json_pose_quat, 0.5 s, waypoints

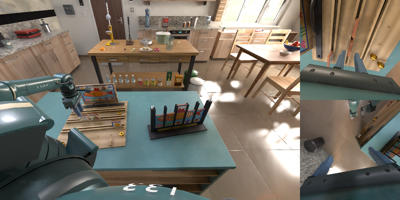R 320 -240 418, 0 0 -100, 0 100 0, 110. L 268 654 92, -1 1 -100, -76 -65 0, 27. Base. Head 34 40. Camera 99 48 584, 63 43 -64, 56 -83 0
{"right": {"position": [0.320, -0.240, 0.418], "rotation": [0.000, 0.000, 1.000, 0.000], "gripper": 0.110}, "left": {"position": [0.268, 0.654, 0.092], "rotation": [0.001, -0.909, 0.417, 0.006], "gripper": 0.027}, "base": [0.000, 0.000, 0.000], "head": [0.599, 0.700]}

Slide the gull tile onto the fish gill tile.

{"left": {"position": [0.270, 0.653, 0.063], "rotation": [0.003, -0.909, 0.417, 0.001]}, "head": [0.598, 0.700]}
